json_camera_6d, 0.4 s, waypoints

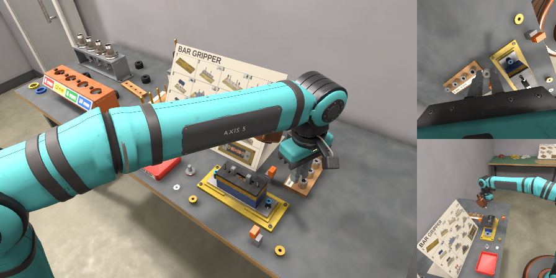R 220 88 670, 8 73 68, -88 37 -29, 17. Camera 666, -9 -73 -68
{"arm": {"position": [0.220, 0.088, 0.670], "rotation": [0.459, 0.579, -0.674, -0.885, 0.366, -0.289], "gripper": 0.017}}

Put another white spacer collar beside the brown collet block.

{"arm": {"position": [0.277, 0.143, 0.722], "rotation": [0.479, 0.568, -0.670, -0.874, 0.381, -0.301], "gripper": 0.000}}
